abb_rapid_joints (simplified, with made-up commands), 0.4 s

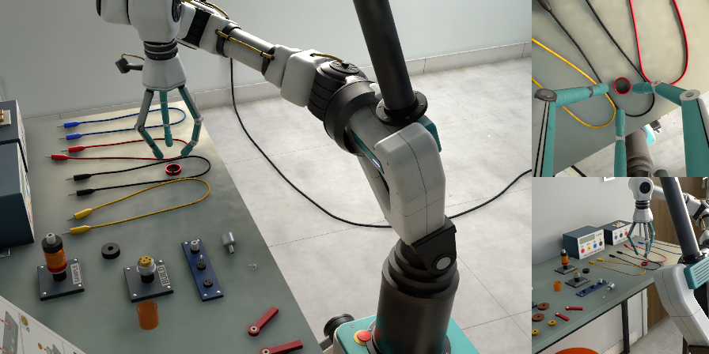R joints 124 59 -70 113 -71 115 35, 478 -226 58, -1 0 -100, -91 -42 0, 40, tips 0 -26 200, 23 13 200, -23 13 200. Torso joints 104. Camera 668 879 766, -27 -77 -57, -94 33 0
MoveAbsJ [123.7,58.9,-70.1,113.5,-70.7,114.8,34.8], v10, fine, tool0;
g_MoveTo 40.2;
Set_thumb [0.0,-26.5,199.7];
Set_index [23.1,13.1,199.5];
Set_middle [-23.0,13.1,199.5];
Set_torso [103.9];

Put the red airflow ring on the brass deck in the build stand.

MoveAbsJ [125.3,59.0,-69.4,114.3,-69.9,115.4,35.8], v20, fine, tool0;
g_MoveTo 40.9;
Set_thumb [0.0,-26.4,199.7];
Set_index [23.6,13.2,199.7];
Set_middle [-23.6,13.2,199.6];
Set_torso [95.1];
